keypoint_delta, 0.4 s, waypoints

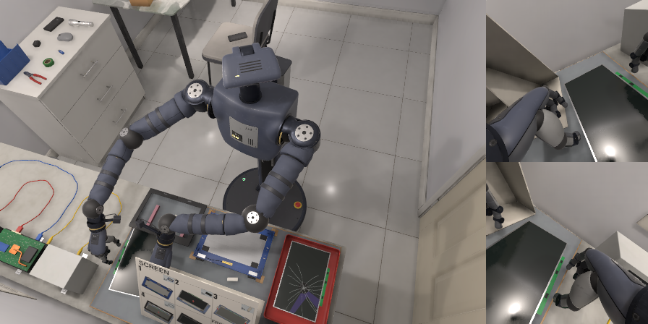R -622 1235 352, 15 99 -4, -22 0 -98, 36, tips 17 12 124, 15 82 125, 6 43 75, -10 40 66, -20 35 60. L -433 1234 308, -23 97 5, 22 0 98, 37, tips 17 -11 124, 15 -83 125, 6 -43 74, -10 -40 66, -20 -35 61. Base. Camera 1283, -7 85 52, 100 8 0

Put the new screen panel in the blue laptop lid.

R501503500502500504500500496t500500500i501501500m500500500r500500499l500500500 L500504501499500495501500504t500501500i501499500m500500500r499500500l500500500 B500500500
